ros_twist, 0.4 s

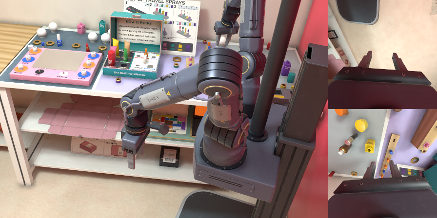R 241 -597 935, 13 -21 -97, 84 54 0, 41. L 310 311 927, 0 0 -100, 0 100 0, 60. Base. Camera -24 1056 1749, 25 -75 -61, -94 -35 5

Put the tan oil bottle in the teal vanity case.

right_twist: {linear: {x: -0.253, y: -0.131, z: -0.035}, angular: {x: 0.08, y: 0.04, z: -0.24}}
right_gripper: {position: 0.041}
left_twist: {linear: {x: 0.000, y: 0.000, z: 0.000}, angular: {x: 0.00, y: 0.00, z: 0.00}}
left_gripper: {position: 0.060}
cmd_vel: {linear: {x: 0.000, y: 0.000}, angular: {z: 0.000}}
